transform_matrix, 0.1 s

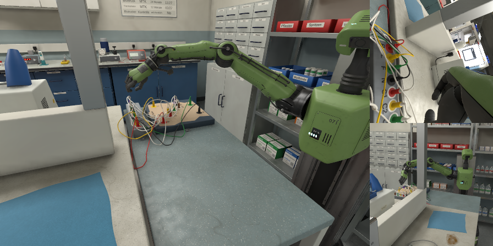R 635 -590 152, 35 -44 -83, 85 52 8, 11, tips 17 28 107, 17 65 108, 6 44 74, -10 41 66. Base. Camera 822 272 411, -43 -79 -45, -88 47 1
matrix: -0.389 0.853 0.348 0.635 0.733 0.515 -0.444 -0.590 -0.558 0.083 -0.826 0.152; gripper: 0.011; thumb: 0.017 0.028 0.107; index: 0.017 0.065 0.108; middle: 0.006 0.044 0.074; ring: -0.010 0.041 0.066
base: 0.000 0.000 0.000

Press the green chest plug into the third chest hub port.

matrix: -0.397 0.847 0.354 0.629 0.735 0.524 -0.430 -0.591 -0.550 0.089 -0.830 0.154; ring: -0.010 0.040 0.066
